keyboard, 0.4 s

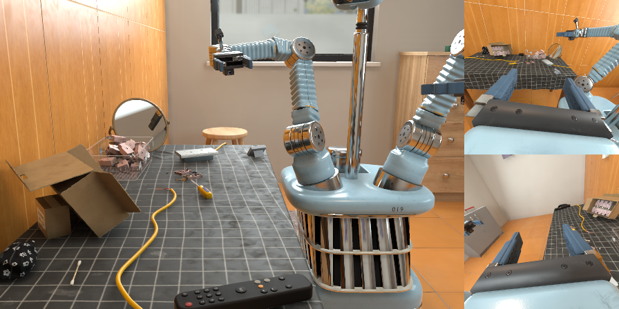R 11 36 1353, 26 12 -96, -96 9 -25, 83. L 537 92 1158, -99 7 10, 11 10 99, 94. Camera 326, 0 23 97, 100 0 0

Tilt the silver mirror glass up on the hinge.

R> a57 f22 w35 i6 e13 l7 x6
